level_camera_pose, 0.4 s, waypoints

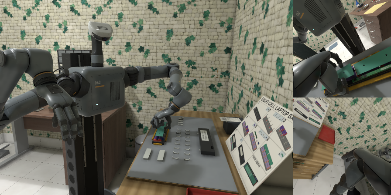R -239 224 557, 0 100 -1, 78 0 -62, 96, tips 17 -13 122, 29 106 123, 6 107 125, -18 107 121. L 84 410 1022, -3 100 0, 100 3 -1, 18, tips 17 -22 108, 26 -69 110, 6 -43 66, -13 -42 58. Base. Camera 461, 0 22 98, 100 -2 0
R440556389500600499578500438096t500500500i500500500m500500500r500500500 L521603505497600500600503499018t500500500i500500500m500500500r500500500 B500500500

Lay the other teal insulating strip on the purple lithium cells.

L519606505497600500600503494004t501497499i500505498
